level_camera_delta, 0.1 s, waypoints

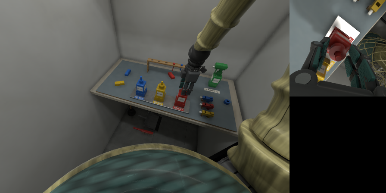R 239 481 468, 0 100 0, -3 0 -100, 47. Camera 643, 0 76 65, 100 0 0

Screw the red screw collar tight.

R500500499500447500500
